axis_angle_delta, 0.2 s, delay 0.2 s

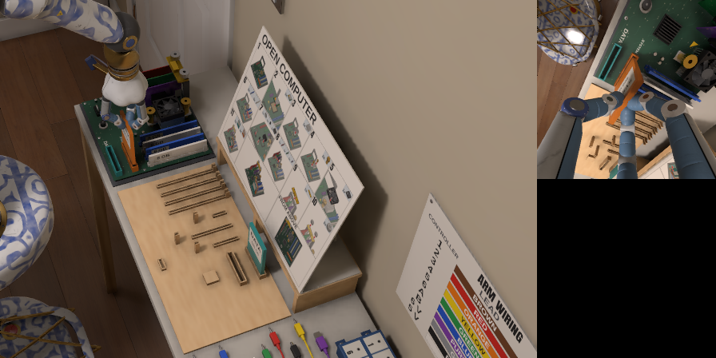R 425 119 135, 0 0 -100, 100 0 0, 2, tips 0 -11 146, 6 5 143, -6 5 144. Base. Camera 121 -1083 1516, 29 55 -78, 91 -40 6

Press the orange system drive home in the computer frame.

position: 0.0 0.0 -0.1; rotation: 0.95 -0.19 0.25 0.1; gripper: 2.0; thumb: 0.0 2.7 -1.9; index: -1.5 -2.1 -1.5; middle: 1.6 -2.2 -1.7
base: 0.0 0.0 0.0
